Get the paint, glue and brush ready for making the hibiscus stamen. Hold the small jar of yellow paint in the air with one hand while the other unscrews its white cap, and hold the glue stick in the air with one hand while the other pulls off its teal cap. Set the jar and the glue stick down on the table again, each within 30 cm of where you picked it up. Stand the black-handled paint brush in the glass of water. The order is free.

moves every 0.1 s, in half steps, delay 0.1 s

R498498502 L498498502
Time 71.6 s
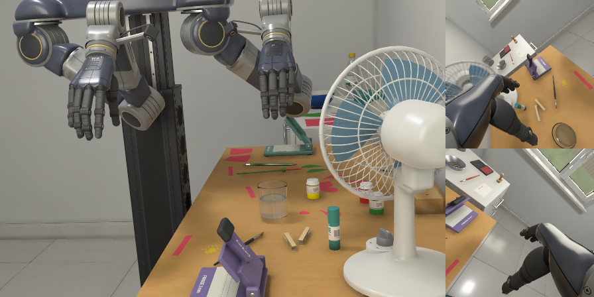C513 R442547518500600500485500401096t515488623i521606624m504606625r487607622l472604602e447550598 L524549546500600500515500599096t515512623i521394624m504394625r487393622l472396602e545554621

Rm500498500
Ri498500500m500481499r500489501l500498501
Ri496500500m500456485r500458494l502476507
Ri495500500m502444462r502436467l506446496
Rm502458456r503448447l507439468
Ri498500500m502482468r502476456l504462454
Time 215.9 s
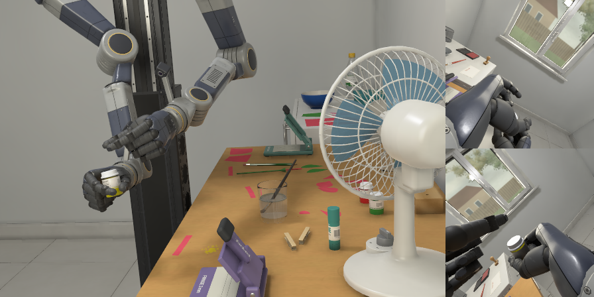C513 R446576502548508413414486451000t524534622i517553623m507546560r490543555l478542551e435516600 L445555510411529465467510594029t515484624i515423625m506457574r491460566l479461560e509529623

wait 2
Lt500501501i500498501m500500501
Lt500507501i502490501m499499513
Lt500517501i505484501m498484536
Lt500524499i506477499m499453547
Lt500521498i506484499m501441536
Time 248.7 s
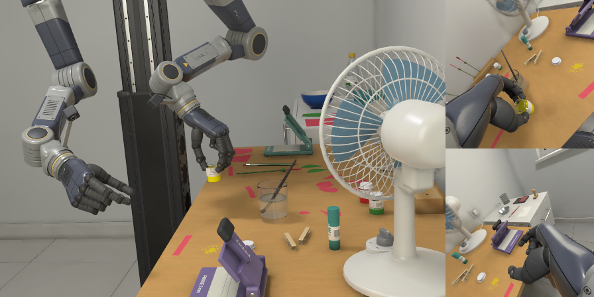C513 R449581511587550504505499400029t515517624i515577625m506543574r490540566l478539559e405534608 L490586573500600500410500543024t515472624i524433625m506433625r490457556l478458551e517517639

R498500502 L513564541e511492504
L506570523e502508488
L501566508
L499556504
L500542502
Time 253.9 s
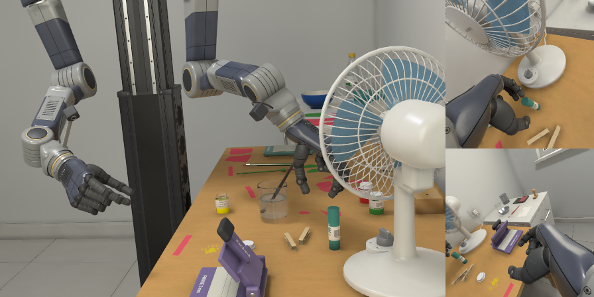C513 R449581511587550504505500400029t515517624i515577625m506543574r490540566l478539559e404534609 L545586515499600500410499543040t514481624i524426625m506426625r490460566l479461560e487536598

L512500500
L502498502
hold
hold
L498508502
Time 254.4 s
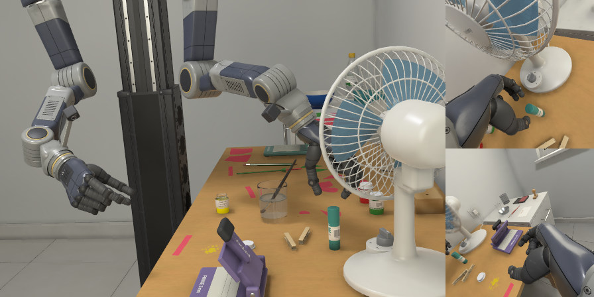C513 R449581511587550504505499400029t515517624i515577625m506543574r490540566l478539559e404534609 L549587514500600500410500543040t514481624i524426625m506426625r490460566l479461560e486536595

L500524500
L500534500
L500536500
L500530502
L500524502
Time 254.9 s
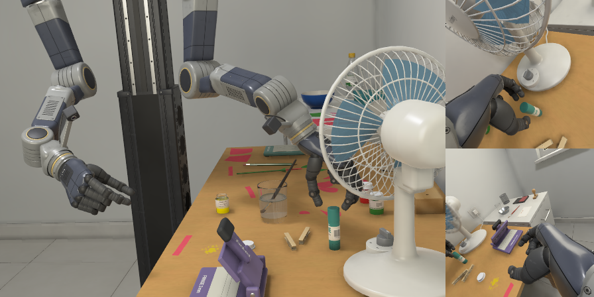C513 R449581511587550504505499400029t515517624i515577625m506543574r490540566l478539559e404534609 L549594514500600500410500543040t514481624i524426625m506426625r490460566l479461560e486536594

L500514502
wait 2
L498498502
hold
Lt501496500i500504500m500505500
Lt501489500i500511500m500512500
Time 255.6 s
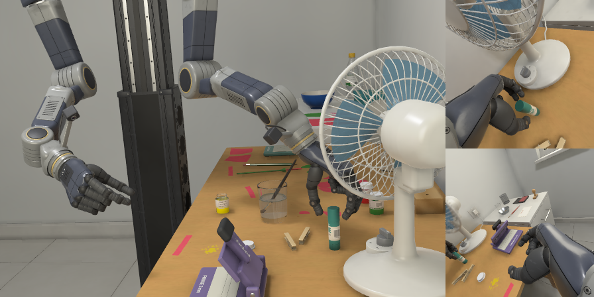C513 R449581511587550504505499400029t515517624i515577625m506543574r490540566l478539559e404534609 L549597514500600500410500543040t514481624i524426625m506426625r490460566l479461560e486536593

Li500511500
Lt500490500i500507500m500505500
Lt500498500i500504500m500504500
Lt500494498i499504499m500505498
Lt502477491i498513496m499514494r500500498l500500498
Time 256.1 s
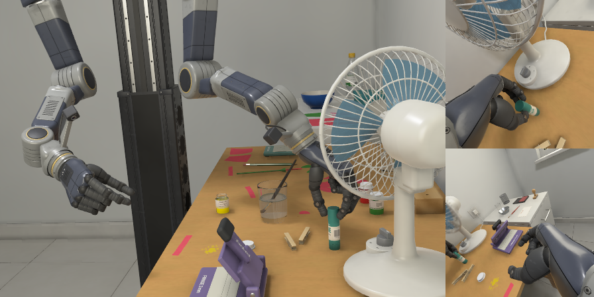C513 R449581511587550504505499400029t515517624i515577625m506543574r490540566l478539559e404534609 L549597514500600500410500543019t515471624i524437625m506436626r490460566l479461560e486536593

Lt505461480i497519491m499520489r500500497
L500494502t505459478i497521491m499521489l501500497
L500474502t505459477i496522490m498522488r500500497
L495450503t505459478i495521491m496523488r500500497l501499497
L484430501500504500500t505462480i496520492m497522489
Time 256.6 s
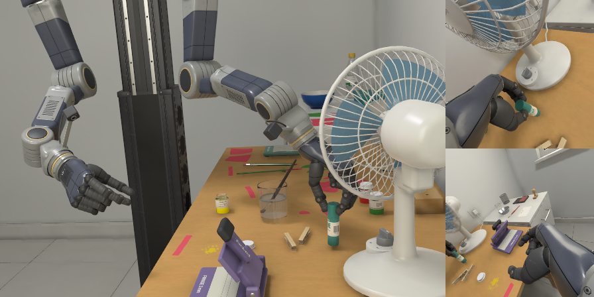C513 R449581511587550504505499400029t515517624i515577625m506543574r490540566l478539559e404534609 L549594514500600500410500543014t515468623i523439625m507438625r490460562l479461556e486536594

L465424500500508500500t504465483i499520492m499519490r500500497l500500498
L433442499500514500500t503469486i499519493m500517492l500500498
L405466498502518500500t502473489i497516494m502514494r500499497l500500498
L395478498502522500500t501477491i497513495m504512494l500499498
L393482498500522500500t499480493i497512496m502511495
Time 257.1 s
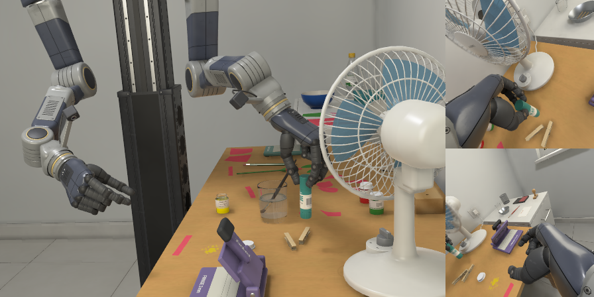C513 R449581511587550504505499400029t515517624i515577625m506543574r490540566l478539559e404534609 L533579513500600500415500553013t517467623i525439625m504439625r491459558l479460553e489536602

L393486496500522502500t499482494i497510497m501510496r499499498l500499499
L393486496500522502500t498484495i497509497m500509496l500499499
L395484496500522500500t499484495i498508497r499499499
L395484498500522500500r500498499
L397484497500522502500t501481494m500510496
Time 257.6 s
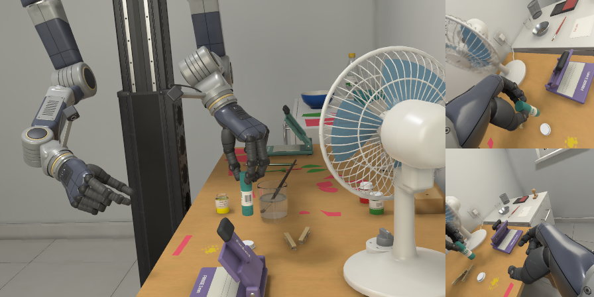C513 R449581511587550504505499400029t515517624i515577625m506543574r490540566l478539559e404534609 L504575513501600500428501570015t515469624i524440625m506439625r490458556l478459551e494535609

L401484497502522502500t501477491i498510496m500512494
L411486497502518500500t502474490i497512496m500513494
L425488498500516500500
L441490500500512502500t502472489i497513495m500515493
L457492501500508502500t502473489
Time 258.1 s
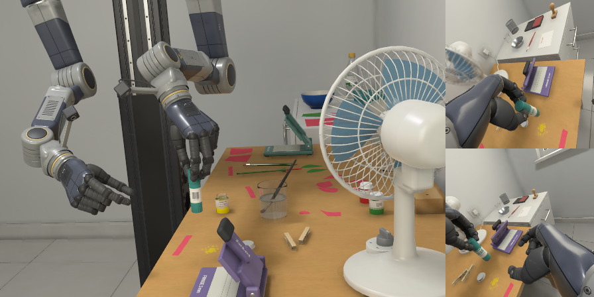C513 R449581511587550504505499400029t515517624i515577625m506543574r490540566l478539559e404534609 L480572512500600500441500581015t515469624i524439625m506439625r490457556l478459551e495535606

L478496500500506500500t502474490m500514494
Lt501476490i498512495m499512494
L500498502t501477492i498511496m499512495
Lt501479492i498510496m499511495
hold
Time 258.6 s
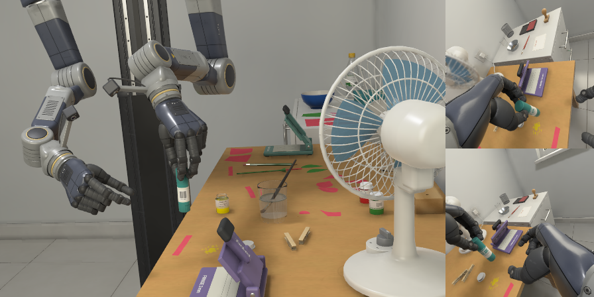C513 R449581511587550504505499400029t515517624i515577625m506543574r490540566l478539559e404534609 L476571512500600500444500583015t515469624i524440625m505438625r490457556l478459551e494536605

R506498503 Lt501480493
R530498503 Lt501479492
R554498505 Lt501476491i498512496m500513494
R570500506502500500500
R574500506 Lt502475490
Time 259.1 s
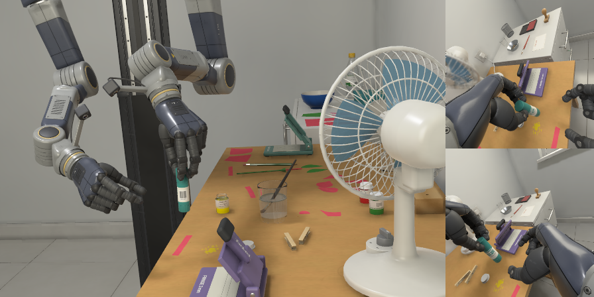C513 R457581512587550504505500400029t515517624i515577625m506543574r490540566l478539559e406533609 L476571512500600500444500583014t515469624i524440625m505438625r490457556l478459551e494536605

R572498506
R564498507 Lt501476491
R552498507
R536498504 Lt501478492m501513494
R518500503
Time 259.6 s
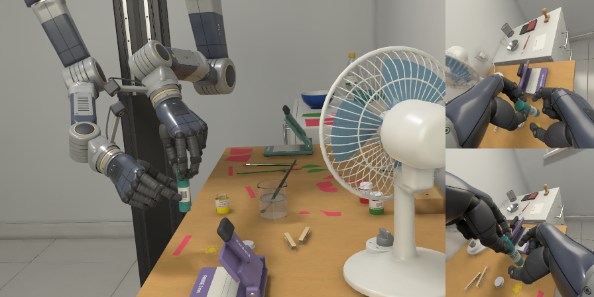C513 R474581512587550504505500400029t515517624i515577625m506543574r490540566l478539559e412531608 L477571512500600500444500583014t515468624i524440625m505438625r490457556l478459551e494536605

hold
R498498502 Lt501479492i497510496m500512494
Lt501479493m499511495
Rt500505500i500496500 Lt501480493
Rt500512500i500489500 Lt501479492
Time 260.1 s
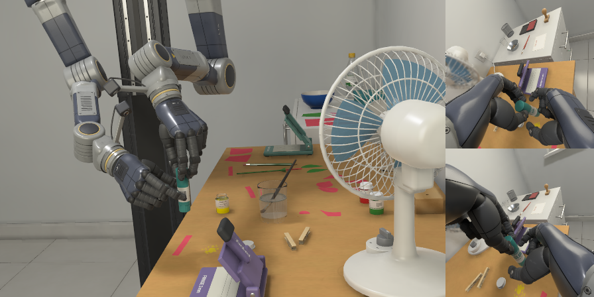C513 R475581512587550504505500400029t515517624i515577625m506543574r490540566l478539559e413531607 L476571512500600500444500583015t515469624i523439625m506439625r490457556l478459551e494536605

Lt501477491i499511496m500512494
Rt500510500i500490500 Lt501475491i498512496m500513494
Rt500503499i500497499 Lt502473489i498514495m500515493
Rt501518494i502482494m500500498r500500498l501500498
Rt503532485i505468485m500500497r500500497l501500497
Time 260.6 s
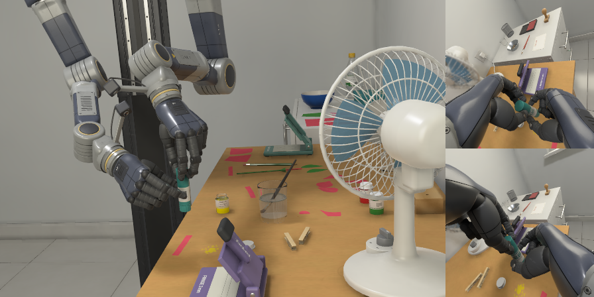C513 R475581512587550504505500400010t516530624i516565625m506543574r490540566l478539559e413531607 L476571512500600500444500583014t515469624i524440625m505439625r490457556l478459551e494536605

Rt505540478i508460477m500500497 Lt502474490m500514493
Rt505539479m500500497r500500497l501500497
Ri507460477m500500497r500500497 Lt501476491i497512496m501513494
Rm500500497l501501498
Rt506538479m500500497r500500497l500500498 Lt501478492i498511496
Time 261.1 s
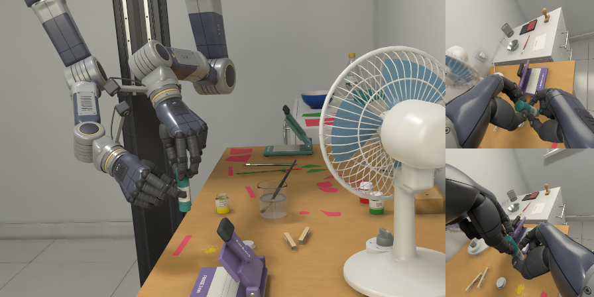C513 R475581512587550504505500400005t515534623i516564624m506543569r490540561l479539555e413531607 L476571512500600500444500583015t515469624i524440625m506439625r490457556l478459551e494536605

Rm500500497l500500498 Lm499512495
Lt500480493i498511496m499511495
Rm500500497r500501498l500501498 L498496502i498510496
L498494502t500481493
L498490502
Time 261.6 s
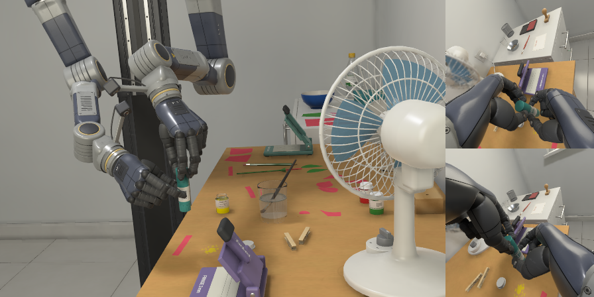C513 R475581512587550504505500400005t515534623i516564624m506543565r490540558l479540552e413531607 L476571512500600500444500583015t515469624i524440625m506438625r490457556l478459551e494536604

Rm500501498r499501499l500501499 L500486502t501479493
L500480502t501477491i497512495m500513494
L499478504t502476491
Rm500501500r500501499l500501500 L499476504t502475491
L498470502t502474490
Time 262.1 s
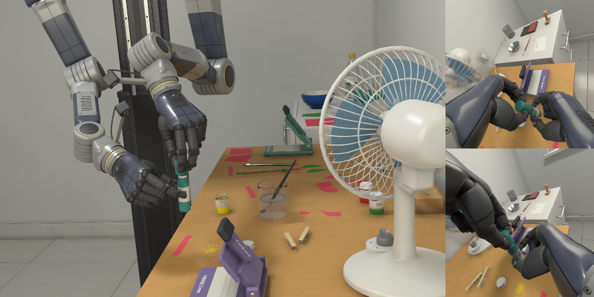C513 R475581512587550504505500400006t516534623i516564624m506544563r490541557l478541551e413531607 L476567512500600500444500583015t515469624i524440625m507438625r490457556l478459551e493536604

L498464502i498513496m499514494
L500466502
L500480502
Lt502476491i497512495m499513494
Lt502478492i497511496m499512494
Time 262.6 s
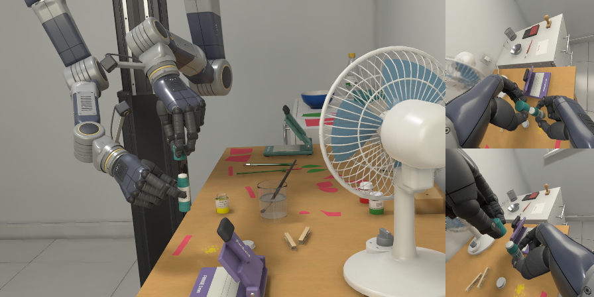C513 R475581512587550504505500400006t516534623i516564624m506545563r490542556l478542551e413531607 L476560512500600500444500583015t514469624i524440625m507438625r490457556l478459551e492536602

Lt502479493i497510496
R501500504 L504500503500498500500t502480493i498509496m500511495
R504502513 L520508499500494500500t502479493i498510496
R508506524e500500514 L541516499500488500500t502478492i498511496m500511495
R513512533 L559524498500484500500t503475490i498512495m499513494
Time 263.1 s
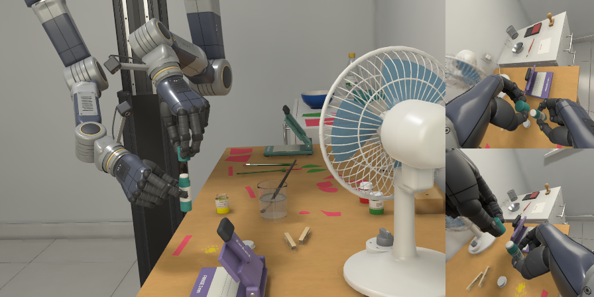C513 R476582514587550504505500400006t516534623i516564624m506545563r490542556l478542551e412531608 L480561511500600500441500581015t515469624i523440625m507439625r490457556l478459551e492536602

R518514539498498500500 L572528496500482500500t503474490
R520518548 L576530495498480500500t503473489i498513495
R525520555500498500500 L578530495498480500500t503472488i498514495m500515493
R525522557500496500500 L580532495500480500500t503471488i497515495
R525522557 L576536495500480500500
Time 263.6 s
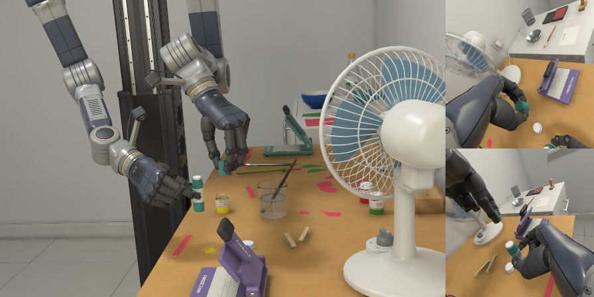C513 R482587526586550505506500400006t516534623i516564624m506545563r490542556l478542551e409532615 L500569509499600500428499569015t515469623i524439625m506438625r490457556l478459551e492535604

R525522557500498500500e477506518 L566546495498482498500t502472488
R525522557500496500500e472506511 L551560496498486498500t502474490i498513495m499514494
R523526555e479504507 L531572499498492500500t502476491i498512495m499512494
R520530548e493502503 L512580502498496500500t502478492i498511496m499511495
R516536539500498500500e510498500 L503584505t501480493i498510496
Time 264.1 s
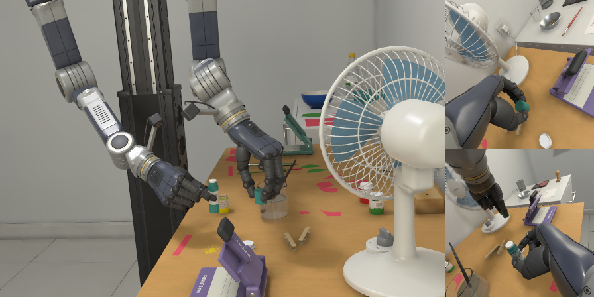C513 R489594541586550508509500400006t516534623i516564624m506545563r490542556l478542551e403534619 L514586508499600500420499560015t515469624i523439625m507438625r490457556l478459551e490536603

R511538528e525494496 L500580502
R508536515e532492491 L498572502
R503534509 L498562502
R501528506 L498550502t502476491i498512496m499512494
R499524504 L498540502t502475491m499513494
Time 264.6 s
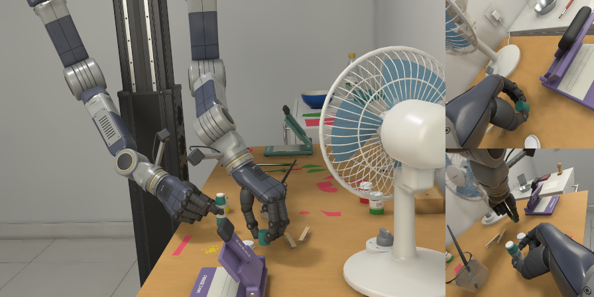C513 R492604546586550508509500400006t516534623i516564624m506545563r490542556l478542551e409532617 L514606508500600500419500559015t515469624i523439625m507438625r490457556l478459551e489536601

R498518502 L497530504t502474490i498513496m499514494
R500510502 L497522504500500500500i498513495
R500504502 L498510502
hold
Lt502476491i497511496m500512494
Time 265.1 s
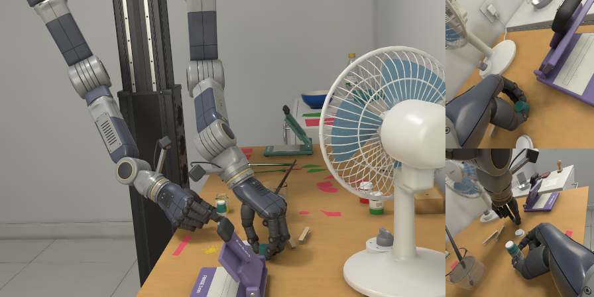C513 R492607546586550508510500400006t516534623i516564624m506545563r490542556l478542551e413531614 L514612508500600500419500559015t515469624i524440625m506439625r490457556l478459551e488536599

hold
Rt504528488i506470486r500501500 Lt501484494i498508497m500509496
Rt501509497i501491497r500501500 Lt500495499i500503499m500503499
Rt500499500i500501500r500499500 Lt500501500i501500500m500499500
Rt500498499i500503500r500499500 Lt500502500i501498500m500498500
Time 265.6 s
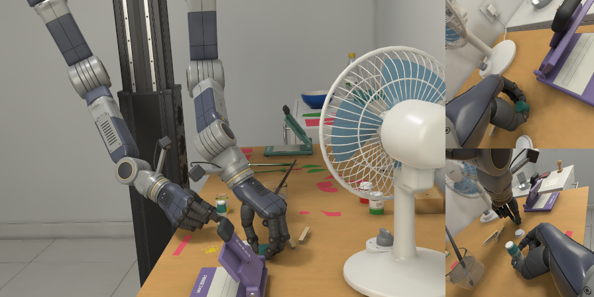C513 R492607546586550508510500400007t516533623i515564624m506545563r490543556l478542551e413531614 L514612508500600500419500559017t515471624i524439625m506439625r490457556l478459551e488536599

Rt500497500i500503500 Lt500502500i500496500m500496500
Rt500496500i500504500 Lt500503500i500495500m500495500
Rt500487501i500511501m500499505r500498503l500500503 Lt500508500i500490500m500490500r500501502l501502503
Rt500488501i500509501m500498507r500499506l501498505 Lt500507500r500502506l500502505
Rt500491501i500505501m500498507r500499505l501497504 Lr500502504l500501504
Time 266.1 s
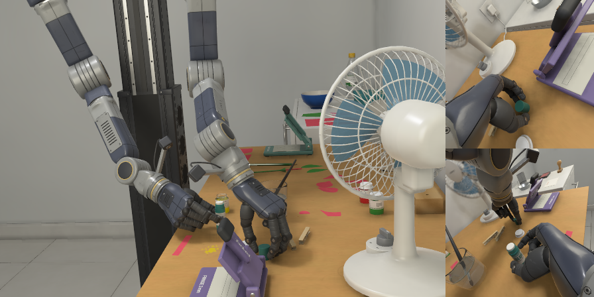C513 R492607546586550508510500400021t515524623i515573625m506544565r490540558l478542553e413531614 L514612508500600500419500559031t515477624i524431625m506430625r490457557l479460552e488536599

Rm500500506l501498504 Lr500502506l500500502
R493500503m500500505r500500502l500499503 L500494502r500501505l500500502
R480498501r500500502l500500503 L500480502
R462492498r500500502 L500464502i499499500
R442484496r500500502 L498442502r500500501l501500502
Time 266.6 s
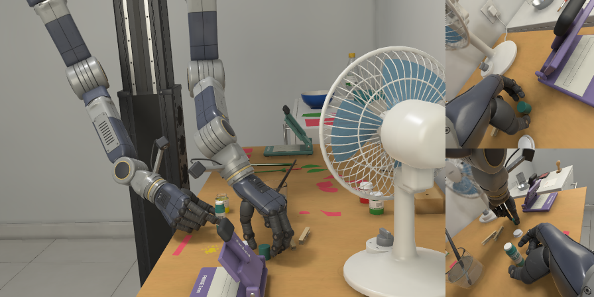C513 R489607546586550508510500400027t515517624i515576625m506543574r490540564l479539559e412532614 L514610508500600500419500559038t515480624i524427625m506426625r490460565l478460557e489536600

R430474492r500500502 L498428502r500500501
R433458487 L498422502
R442446486i500501500 L500422502l500500501
R449446489 L500430502
R455456492e419494488 L500442500
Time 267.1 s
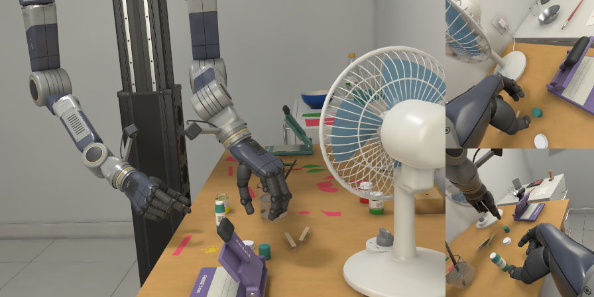C513 R472597543586550508510500400028t515517624i515576625m506543574r490540566l479539559e386536617 L514590508500600500420500559038t515480624i523427625m506426625r490460566l479461559e490536603

R466462494e450494498 L500454500
R474472496e467494501 L502464502
R486484498 L502480502
hold
hold
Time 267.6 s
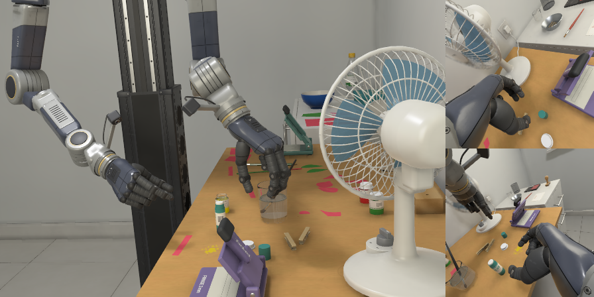C513 R465590541586550508510500400028t515517624i515577625m506543574r490540566l479539559e371534616 L514581508500600500419500559038t515480624i523427625m506426625r490460566l479461559e490536603

hold
R500500502
hold
hold
hold
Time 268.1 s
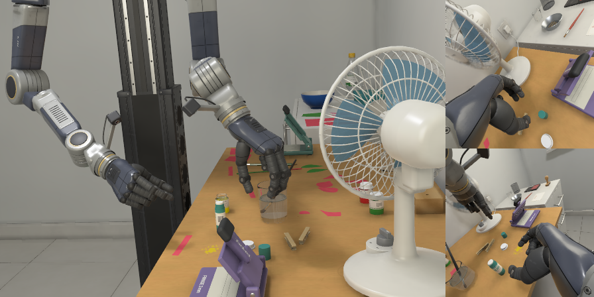C513 R465590541586550508510500400028t515517624i515577625m506543574r490540566l479539559e372534616 L514581508500600500419500559038t515480624i523427625m506426625r490460566l479461559e490536603

hold
hold
hold
hold
hold
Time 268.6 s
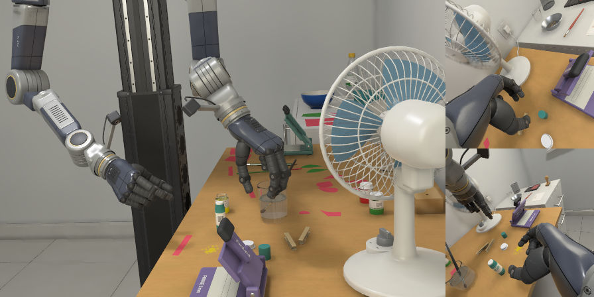C513 R465590541586550508510500400028t515517624i515577625m506543574r490540566l479539559e372534616 L514581508500600500419500559038t515480624i523427625m506426625r490460566l479461559e490536603

done
